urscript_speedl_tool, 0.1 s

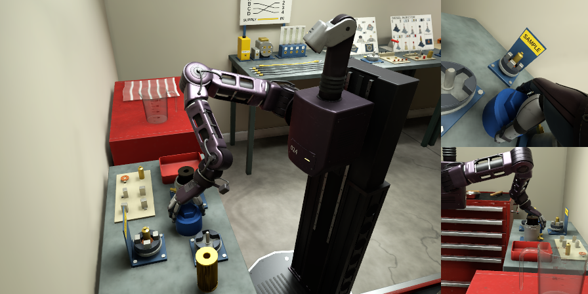R -94 656 671, 0 100 0, -96 0 -29, 75, tips 13 -4 105, 18 84 105, 3 84 105, -11 79 103, -24 79 90. Base. Camera 703, 0 53 85, 100 0 0

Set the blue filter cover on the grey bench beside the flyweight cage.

speedl(in_tool([0.007, 0.003, -0.011, 0.00, 0.00, 0.00]), a=5)
rq_move(28)
set_thumb([0.000, -0.082, -0.010])
set_index([-0.001, 0.051, -0.010])
set_middle([0.000, 0.051, 0.000])
set_ring([0.000, 0.030, 0.000])
set_little([0.000, 0.010, -0.012])
set_base([0.000, 0.000, 0.00])
